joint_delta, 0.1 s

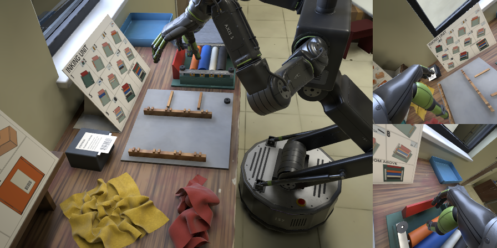R joints 105 -9 -96 67 72 -101 108, 532 81 124, 0 0 -100, 81 -59 0, 41, tips 15 19 124, 24 75 125, 6 75 125, -10 40 66, -22 39 59. L joints 127 75 -76 97 83 -107 32, 401 447 329, 1 0 -100, -97 -25 -1, 96, tips 15 12 123, 21 -106 124, 4 -106 125, -13 -107 122, -28 -104 102. Torso joints 285. Base. Camera 54 1219 829, 29 -68 -67, -93 -36 -5

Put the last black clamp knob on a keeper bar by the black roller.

R503478518543490520480501t500500501i500500500m499501500r500500499l500500500
